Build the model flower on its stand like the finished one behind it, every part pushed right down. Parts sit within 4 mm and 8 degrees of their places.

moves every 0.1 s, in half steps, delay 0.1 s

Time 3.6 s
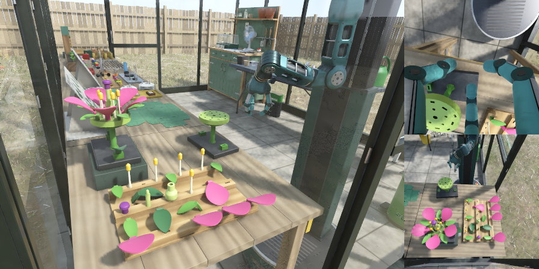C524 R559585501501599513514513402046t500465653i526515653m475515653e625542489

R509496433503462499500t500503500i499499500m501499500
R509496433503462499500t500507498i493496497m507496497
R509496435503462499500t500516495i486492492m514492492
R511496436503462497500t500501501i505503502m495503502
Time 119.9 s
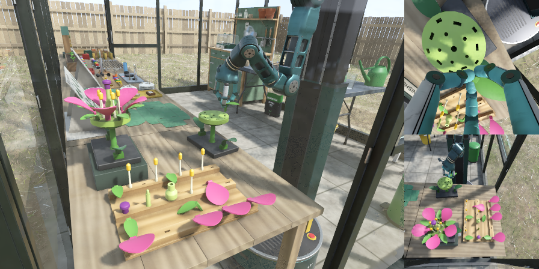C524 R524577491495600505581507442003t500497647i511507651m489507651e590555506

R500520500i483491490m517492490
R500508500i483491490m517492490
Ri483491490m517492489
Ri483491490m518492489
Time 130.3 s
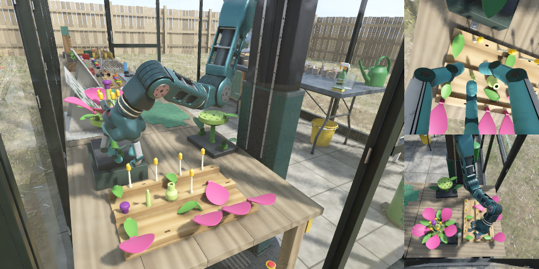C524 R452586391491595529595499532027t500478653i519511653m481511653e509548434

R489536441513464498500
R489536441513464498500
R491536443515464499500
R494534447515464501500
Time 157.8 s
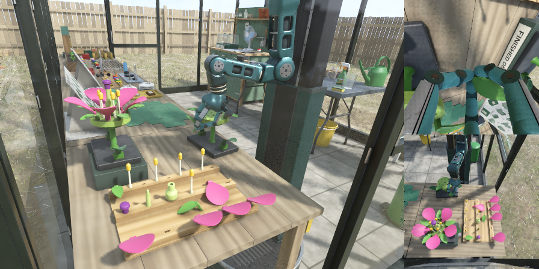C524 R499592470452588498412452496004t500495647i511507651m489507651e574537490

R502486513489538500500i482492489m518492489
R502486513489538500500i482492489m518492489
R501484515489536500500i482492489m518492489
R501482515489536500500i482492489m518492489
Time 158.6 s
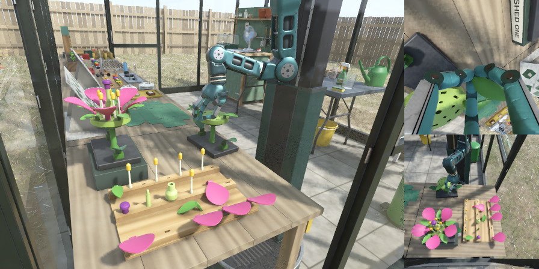C524 R500585477455589510424456549004t500495647i511507651m489507651e577537487

R503482514490536498500t500501500i482492489m518493489
R505482515491536497500i482493489m518493489
R507484515489536496500i482493489m518493489
R509486516489536496500i482493489m518493489
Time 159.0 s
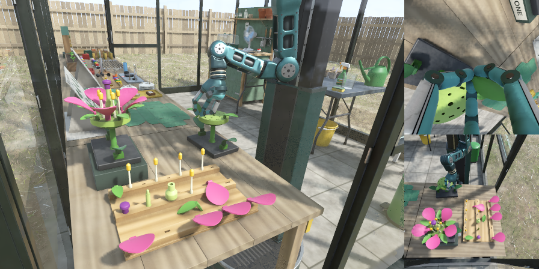C524 R501582480460590515440462570004t500495648i511507651m489507651e578536486

R511486517489536496500i482493489m518493489
R513486517489536496500i482493489m518493489
R515488518489536496500i482493489m518493489
R517490519489536494500i482493489m518493489
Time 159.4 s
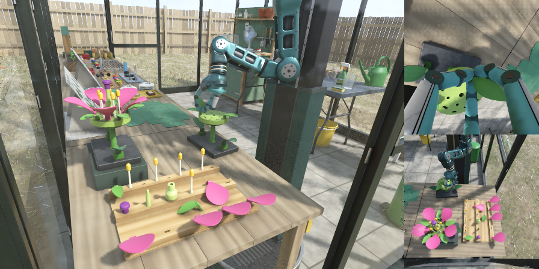C524 R503579483466593516457469585004t500495648i511507651m489507651e579536484

R518492521489536494500i482493489m518493489
R518492521489536494500i482493489m518493489
R518492519489536494500i482493489m518493489
R518494519489536494500i482493489m518493489
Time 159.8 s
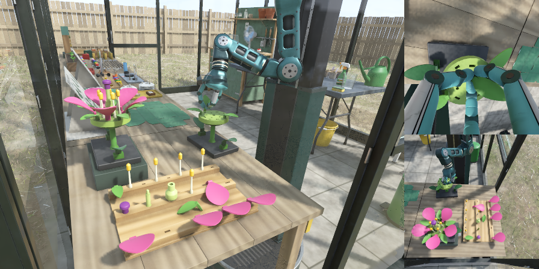C524 R507577488475596516483479596004t500495648i511507651m489507651e580536481

R518494521489536494500i482493489m518493489
R516494521491536497500i482493489m518493489
R516494521491536497500i482493489m518493489
R516494521491536497500i482493489m518493489
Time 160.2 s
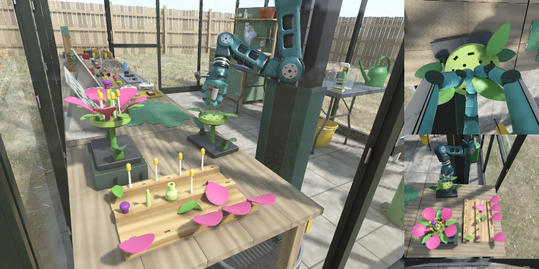C524 R511576492482597515506486599004t500495648i511507651m489507651e581535477

R518494521491536495500i482493489m518493489
R518494521491536497500i482493489m518493489
R518494521491536497500i482493489m518493489
R518496521491536497500i482493489m518493489
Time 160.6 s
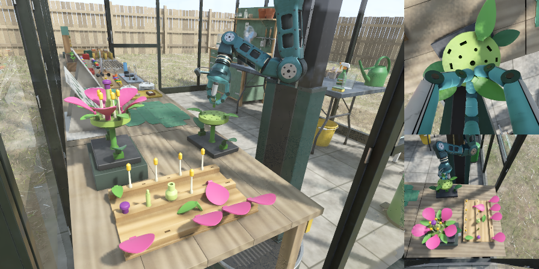C524 R515574497489599511535494594004t500495648i511507651m489507651e580535473

R518496521491536497500i482493489m518493489
R518494521491536497500i482493489m518493489
R516494521491536497500i482493489m518493489
R518494521491538497500i482493489m518493489
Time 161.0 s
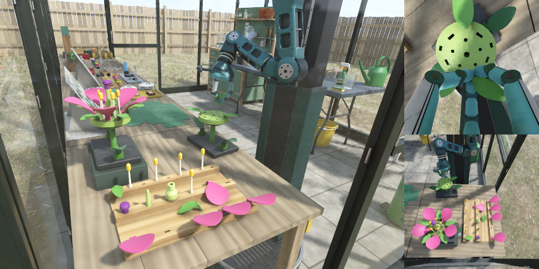C524 R519573501494600505558499581004t500495648i511507651m489507651e578535469

R518496519491536497500i482493489m518493489
R521496518492534497500i482493489m518493489
R518496515494528498500i482493489m518493489
R515496512496522499500i482493489m518493489
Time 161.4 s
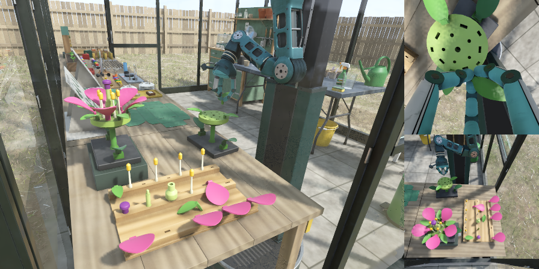C524 R523572505497600500577503564004t500495648i511507651m489507651e575534465

R509498505496512499500i482493489m518493489
R504500501i482493489m518493489
Ri482493489m518493489
Ri482493489m518493489
R500502500i482493489m518493489
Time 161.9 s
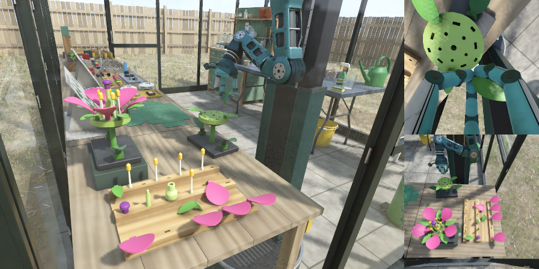C524 R525572506497600498582504557004t500495648i511507651m489507651e574534464

R502518501497498503500i482493489m519493489
R502540501494496506500i482493489m519493489
R502546501494496506500i482493489m519493489
R500540500i482493489m519493489
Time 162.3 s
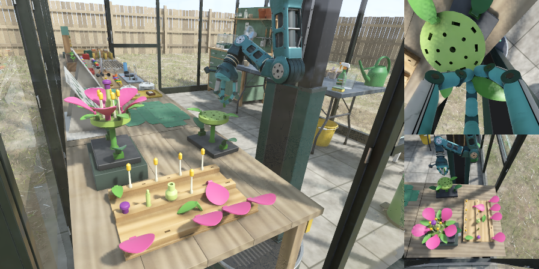C524 R525578506495600495581507559004t500495648i511507651m489507651e573534463

R500524500i482493489m519493489
Ri482493489m519493489
Ri482493489m519493489
Ri482493489m519493489
R500500500i482493489m519493489
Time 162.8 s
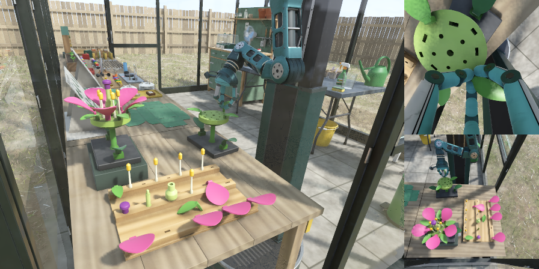C524 R525582506494600494580508559004t500495648i511507651m489507651e573534462

R500504500i482493489m519493489
R500508500i482493489m519493489
R501512498i482493489m519493489
R500512500i482493489m519493489
R500508500i482493489m519493489
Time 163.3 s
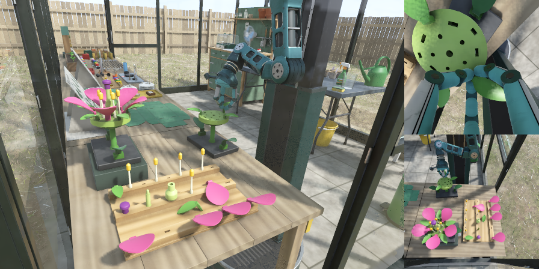C524 R525583506494600494580508559004t500495648i511507651m489507651e573534461

Ri482493490m519493489
Ri482493490m519493489
Ri482493490m519493489
Rt500503498i481493489m520493488
R500510500t500506496i477490485m524490484
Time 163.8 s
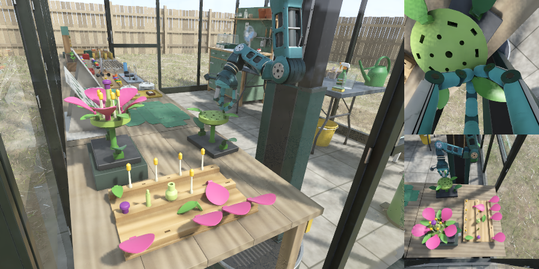C524 R525584506494600494580508559004t500495648i511507651m489507651e573534461

R498514499i476490485m524490484
R500514500i476490485m524490485
Ri476490485m524490485
Ri476490485m524490485
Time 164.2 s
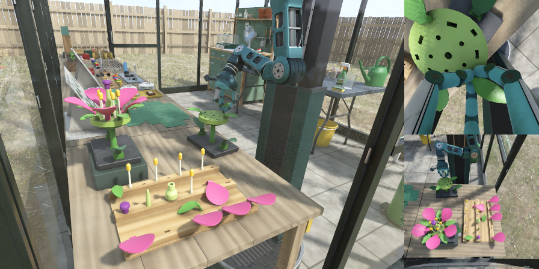C524 R525585506494600494580508559003t500496647i511506650m489506650e573534461

Ri476490485m524491485
Rt500504498i480492488m520492488
R500504500t500502499i491496496m509496496
R500500500t500499500i500500501m500500501
R498490499501502496500t500499500i501500500m499500500
R495480496504502495500t500498500i501501500m499501500
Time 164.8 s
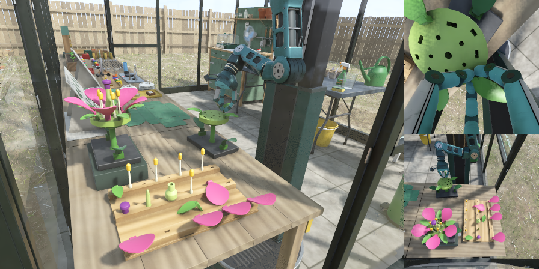C524 R525585506494600494580508559005t500495647i512507651m488507651e573534461

R495472496506502494500t500498500i501501499m499501499
R496466499509502493500t500498500
R500476500506502494500t500498500i500500499
Rt500493502i501501500m499501500
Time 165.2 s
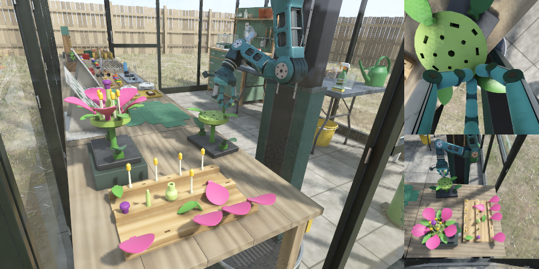C524 R524581505498600498581503558009t500493647i514508651m486508651e576534463

Rt500491504i502501501m498501501
Rt500491504m497501501
Rt500494504i501501502m498501502
Rt500500502i498499501m502499501
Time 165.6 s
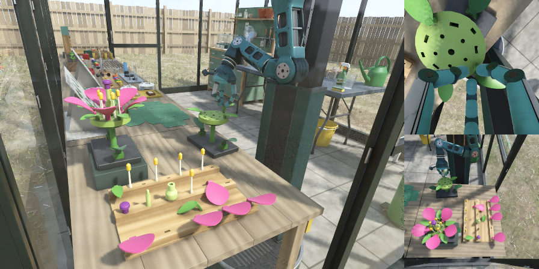C524 R524578505500600500582500558016t500486650i515509651m485509651e576534463

Rt500502501i497498501
R502500501t500505500i496497500m504498500
R502502501t500505500i495497500m504498500
R504502501t500505500i495497500m504498500
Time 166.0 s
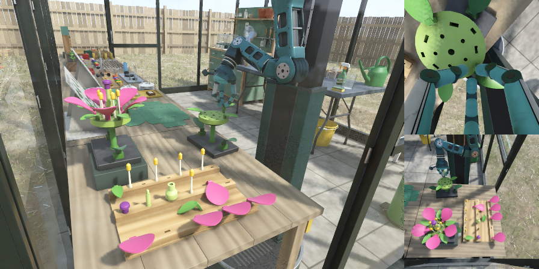C524 R524578505500600500582500558015t500484652i514508653m486508652e576534463

R505502504t500505500i495497500m504497500
R505502504t500505500i495497500m505497500
R505504504t500505500i495497500
R504508501501500498500t500505500m505497500
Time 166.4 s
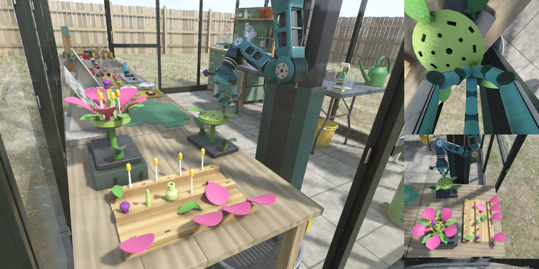C524 R525579506500600500582500558003t500491652i508505653m491505653e576534462

R502514501t500502499i496498498m503498499
R501520498t500505497i493496496m506496496
R501528498
R501532498m506497497
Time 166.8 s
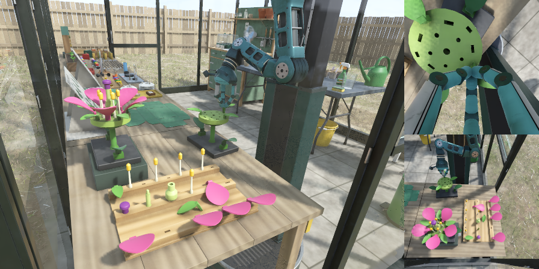C524 R525580507500600501582500558000t500492653i506504653m493504653e576534462

R501536498
R501530498t500505498m505497498
Ri495497498
hold
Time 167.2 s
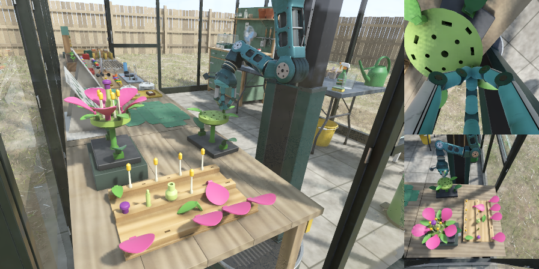C524 R525583507500600501581500558000t500492653i506503652m493504652e576534462

R501524498t500504498
Rm504498499
R499506497t500500498i499499499m501500499
R497482497t500492500i507504501m493504501
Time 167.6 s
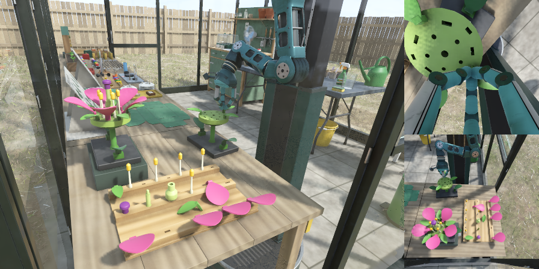C524 R525583507500600501581500558000t500492653i506503652m493504651e576534462

R493464491t500485500i514508501m487508501
R490456481498496499500t500485500i514508500m487508500
R488468457498486495500
R487486431495476490500t500496500i505503500m496502500
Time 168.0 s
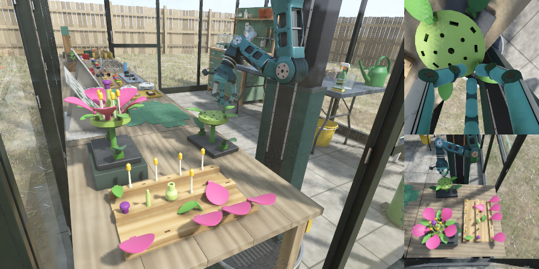C524 R524577505501600500581499559022t500480653i516509652m483510652e577534464

R486500414494470487500
R488508410495468485500t500501500
R489512407495466485500i499500500
R490516405494468487500m501500500
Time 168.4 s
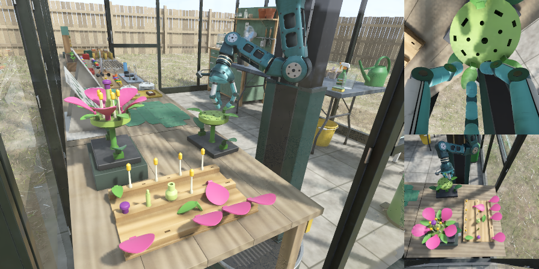C524 R522575488510599498567494574031t500476652i521512652m479512652e584534473

R495520402493470489500
R498522399495470490500
R502522401496472492500
R504522406498476495500
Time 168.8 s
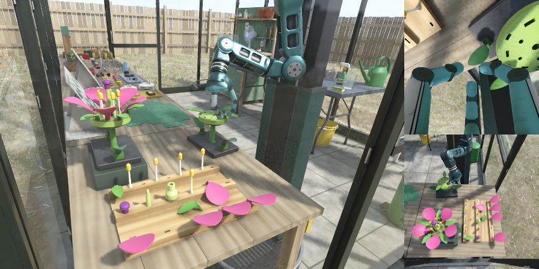C524 R521579468520598499548491587030t500477652i520512652m480512652e583535486

R505516438497486497500
R503506474
R499502496497500501500
R500500500
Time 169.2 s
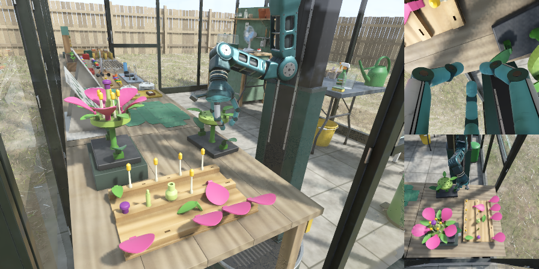C524 R522582455523597501537490592030t500477652i520512652m480511652e577536491

hold
hold
B506500500
B520500500
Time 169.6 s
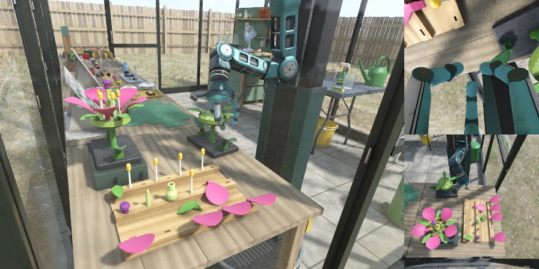C524 R522582455522598501537491592030t500477652i520512652m480511652e578536491

B536500500
B548500500
B555500499
B556500499
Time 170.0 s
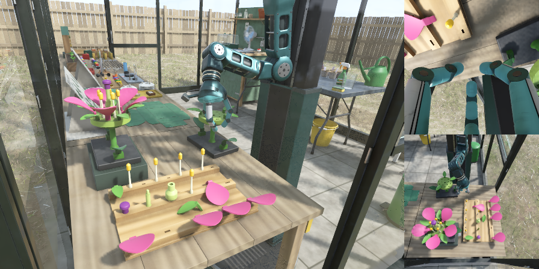C524 R515582450521598500537492592030t500477652i520512652m480511652e567536484

B551500499
B541500500
B527500500
hold
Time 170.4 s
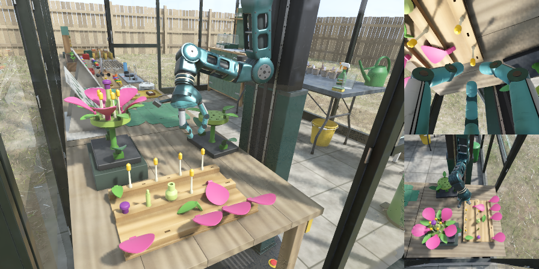C524 R493583435522597501537491592030t500477652i520512652m480511652e549536472

hold
hold
hold
hold
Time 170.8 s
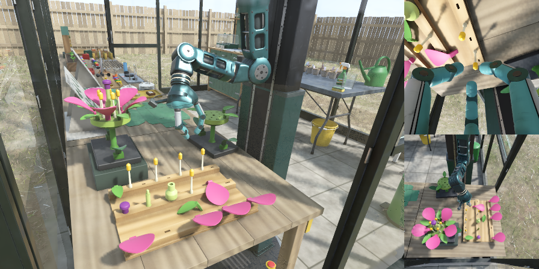C524 R492582434522598501537491592030t500477652i520512652m480511652e547536470

hold
R493514461499494496500
R491526424500488494500
R491530401502486490500
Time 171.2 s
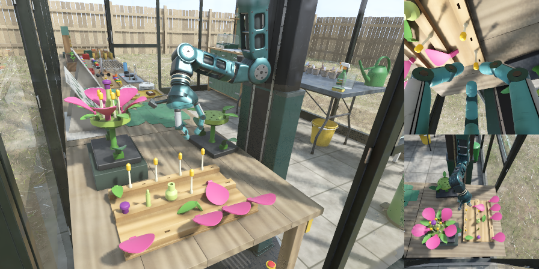C524 R491583431523597501536491593030t500477652i520512652m480511652e545537470

R491530395502488488500
R491532390503490486500
R495534392504492484500
R504538395504494482500
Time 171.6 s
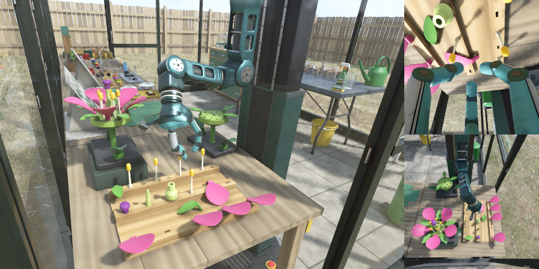C524 R490590410531595506526486596030t500477652i520512652m480511652e529538464

R515542405506496483500
R517538423505498485500
R514528443503500491500
R507514469499500496500
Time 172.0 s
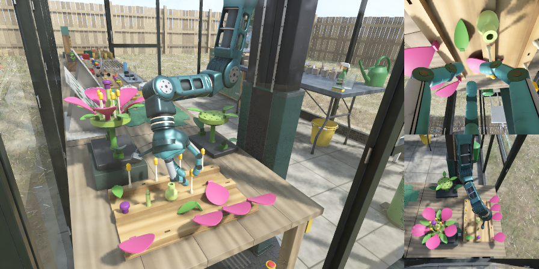C524 R492598390542590512520478595030t500477652i520512652m480511652e516536449

hold
R500500500498502499500
hold
hold
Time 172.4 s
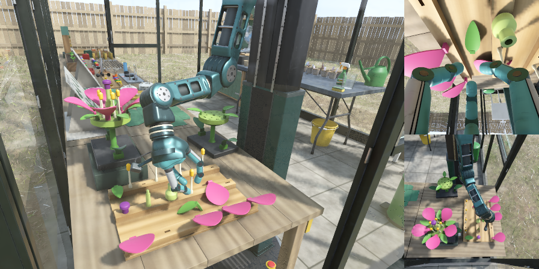C524 R493600386544589512520478595030t500477652i520512652m480511652e514535446

R512518507
R524538511498500499500
R529554513
R527556508
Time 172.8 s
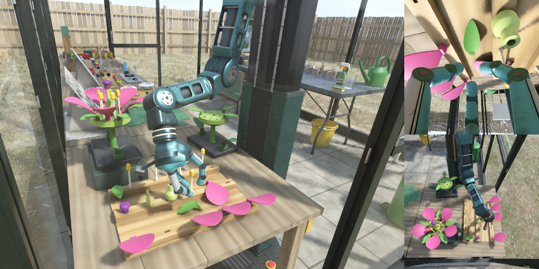C524 R496604387544589511520478595030t500477652i520512652m480511652e516535448

R519550505
R512542502
R506532500
R504522501
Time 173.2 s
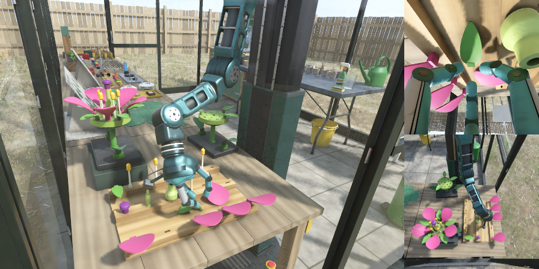C524 R500614389544589511520478596030t500477652i520512652m480511652e517536448

R502510501
R502504501
hold
hold
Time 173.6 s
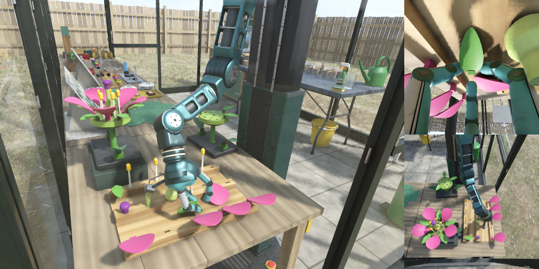C524 R501617389544589511520478596030t500477652i520512652m480511652e516535447

Rt500502500i498499500m502499500
Rt500508500i493496500m507496500
Rt500502500i499499500m501499500
Rt500506498i492496497m508496497
Rt500503500i497499500m503499500
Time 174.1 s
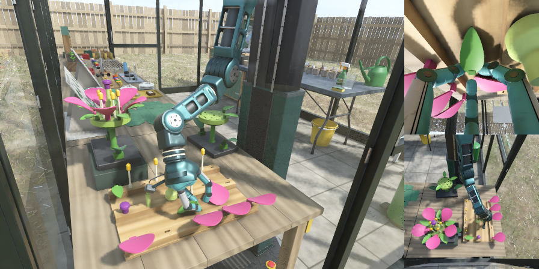C524 R501617389544589511520479596020t500482652i516509652m484509652e516535447

Ri497498501m503498501
Rt500502501i498499501
Rt500501500i499499500m501500500
Rt500506497i492495495m508495495
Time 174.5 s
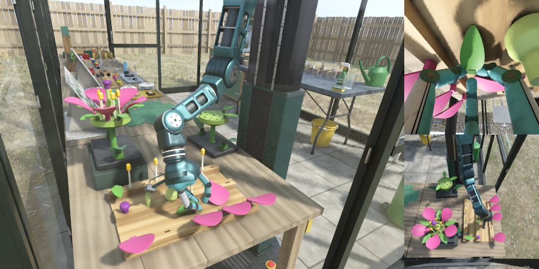C524 R501617389544589511520479596015t500484652i514508653m487508653e516535447

Rt500511494i485492491m514492491
R500498500t500513493i483490489m516491489
R500490500m511494493
R500482500t500513493m505497497
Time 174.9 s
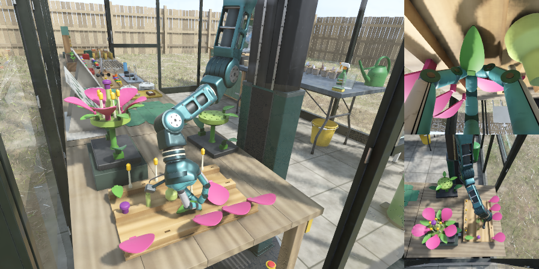C524 R501617389544589511520478596005t500486651i512507651m496502647e516535447

R500470500m504498498
R500460500
R500452500
R500452500
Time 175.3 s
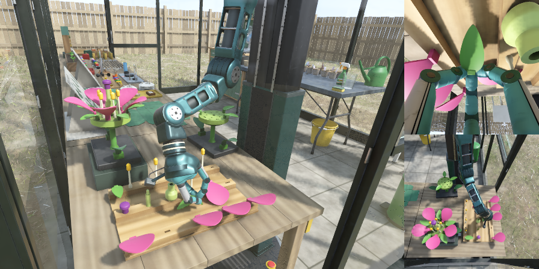C524 R501611389544589510520479596002t500487651i511507651m499501645e518536449

R500470500500500500500
R500490500
hold
R500500500t500513494i485490491
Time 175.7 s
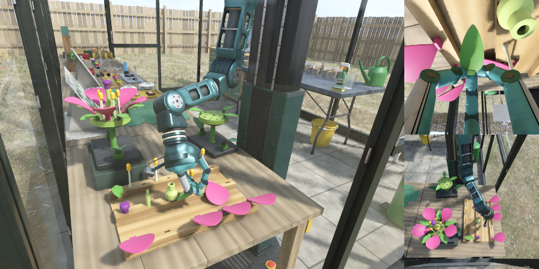C524 R501605389544589510521479596002t500487651i511507651m499501645e519536451

R500496500i485490491
R501478504499502502500i485489491
R500456513501506504500i485489490
R499436532499510508500i485489490m504497497
R501426551499514508500i485489490
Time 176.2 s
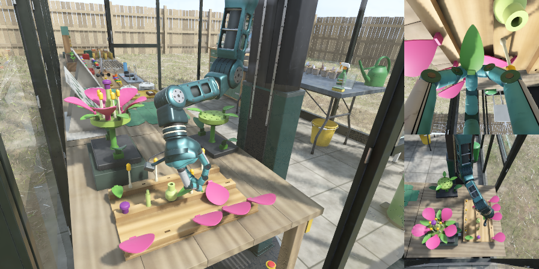C524 R501602389543590510522479595002t500487651i511507651m499501645e521537453

R501430575502518507500i485489490
R494438592502520507500i485489490
R494446600502522505500i485489490
R492452604505524504500i485489490
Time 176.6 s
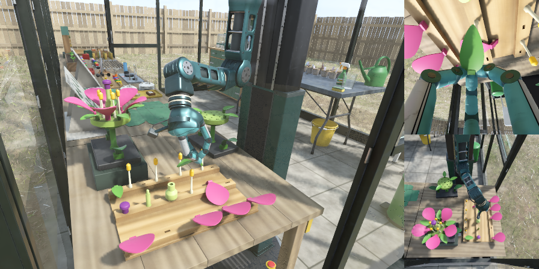C524 R500586404538592504535482592002t500487651i511507651m499501645e530538465

R492456605506524502500i485489490m504497497
R493458606506524502500i486488490m504497497
R493462606506526500500i486488490m504497497
R491466607508528501500i486488490m504497497
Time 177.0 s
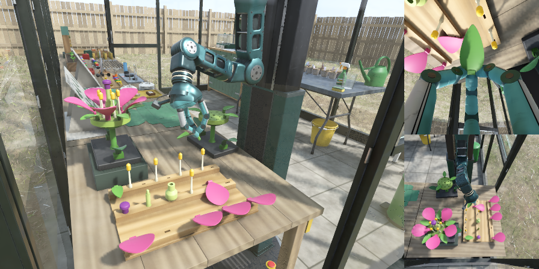C524 R498576426536593499552481583002t500487651i511507651m499501645e542537471

R489474607508530503500i486488490m504497497
R491484607507532505500i486488490m504497497
R499496602507534509500i486488490m504497497
R510502597510534512500t501513493i486488490m504497497
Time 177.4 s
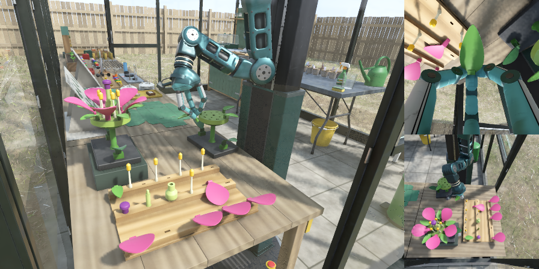C524 R496570448533594495569480569002t500487651i511507651m499501645e551536465

R516506591512534513500t501513493i486488490m504497497
R519508583512532515500t501513493i486488490m504497497
R520510580514532516500t501513493i486487490m504497497
R520508575514534516500t501513493i487487491m504497497
